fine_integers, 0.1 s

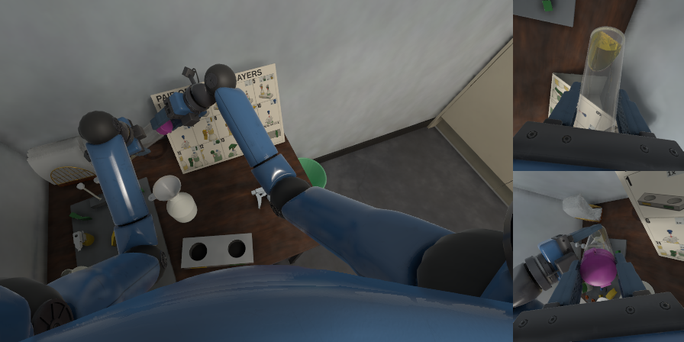R 562 208 281, 0 79 -62, 43 -56 -71, 49. L 564 308 201, 45 3 -89, 83 35 43, 52. Base. Camera 95 -6 830, 47 -5 -88, -10 -100 0
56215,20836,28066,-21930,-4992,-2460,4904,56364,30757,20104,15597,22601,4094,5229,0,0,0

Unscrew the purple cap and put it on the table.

56242,20844,28029,-21931,-4981,-2449,3946,56350,30748,20137,15593,22597,4103,4238,-3,1,-2
